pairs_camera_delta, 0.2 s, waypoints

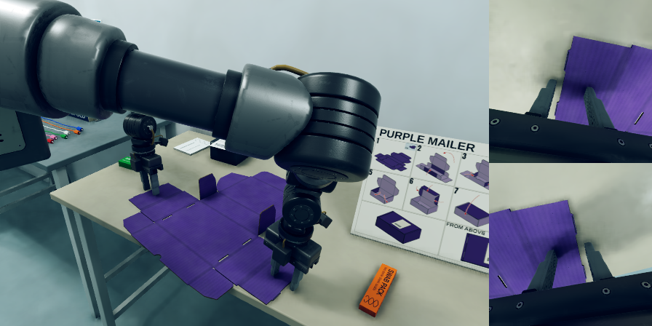R 89 253 724, -9 86 51, 72 41 -56, 44. L -300 82 1046, 5 92 39, 73 23 -65, 44. Base. Camera 567, 2 -89 -45

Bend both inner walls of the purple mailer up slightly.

R: position x=-7 y=-1 z=+8 rotation rx=+0.1 ry=+0.0 rz=+0.0 | L: position x=+8 y=+6 z=-5 rotation rx=+0.1 ry=+0.0 rz=-0.1 grip=-1 | base forward=+0 left=+0 turn_left=+0.0
